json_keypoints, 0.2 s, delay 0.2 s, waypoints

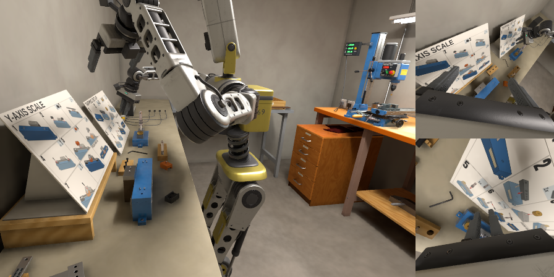R 481 -369 199, 34 -13 -93, 79 -51 36, 18. L 423 189 452, 41 -62 -67, -79 -60 8, 110. Base. Camera 306 912 480, -20 -93 -32, -98 20 5
{"right": {"points": [440.6, -353.3, 311.2, 466.0, -359.7, 192.6, 496.2, -379.2, 206.4]}, "left": {"points": [374.4, 263.4, 531.8, 371.7, 149.5, 456.7, 474.9, 227.9, 446.5]}, "base": [0.0, 0.0, 0.000]}

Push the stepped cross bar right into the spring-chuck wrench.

{"right": {"points": [443.9, -261.0, 269.9, 470.9, -255.6, 151.5, 501.1, -277.3, 163.9]}, "left": {"points": [375.0, 262.5, 532.0, 372.2, 148.5, 457.0, 475.4, 226.9, 446.7]}, "base": [-0.1, 0.0, 0.000]}
